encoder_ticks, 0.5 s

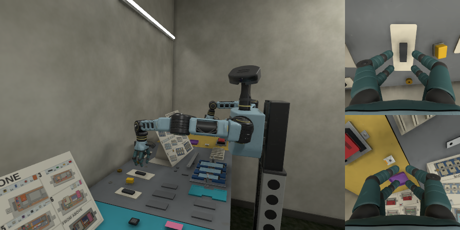R joints 66 120 -64 127 96 -79 -54, 313 -481 163, 16 -8 -98, 43 90 0, 12, tips 19 -14 131, 19 14 131, -19 14 131, -19 -14 131. L joints 97 22 -110 57 105 -79 -65, 604 178 80, 0 0 -100, 12 99 0, 37, tips 19 26 131, 19 -27 131, -19 -27 131, -19 28 131. Torso joints 642. Base. Camera 110 1119 521, 31 -94 -15, -95 -32 2
2804,3409,1325,3492,3146,1144,1435,12,19,-14,131,19,14,131,-19,14,131,-19,-14,131,3148,2302,798,2696,3241,1151,1311,37,19,26,131,19,-27,131,-19,-27,131,-19,28,131,642,0,0,2048

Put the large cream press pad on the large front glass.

2803,3408,1324,3492,3145,1146,1436,11,19,-14,131,19,14,131,-19,14,131,-19,-14,131,3080,2266,798,2618,3225,1191,1283,38,19,27,131,19,-28,131,-19,-26,131,-19,27,132,642,0,0,2048
